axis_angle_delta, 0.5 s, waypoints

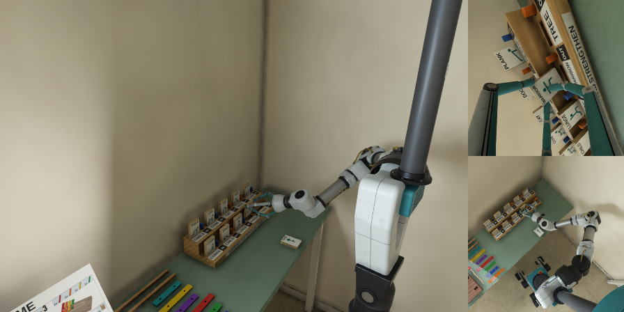R 658 -225 97, 89 13 -43, -35 79 -50, 43, tips 0 -35 199, 11 6 195, -31 20 200. Base. Camera -147 762 847, 64 -68 -35, -73 -68 0

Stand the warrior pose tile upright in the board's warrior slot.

position: -0.4 0.0 -0.1; rotation: -0.34 0.94 -0.09 9.4; gripper: 2.8; thumb: 0.0 1.5 -0.3; index: -0.1 0.0 0.0; middle: 1.4 -2.1 -0.5
base: 0.0 0.0 0.0
